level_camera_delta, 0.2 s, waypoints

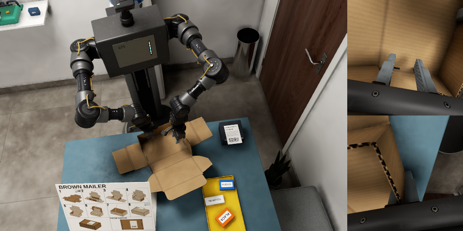R -228 1472 802, 16 99 6, -41 1 91, 3. L -91 1425 755, -14 99 -5, -40 -1 92, 35. Base. Camera 1489, -6 84 53, 100 7 0

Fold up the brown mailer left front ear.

R500510501500500500497 L514448491504500492533 B500500500
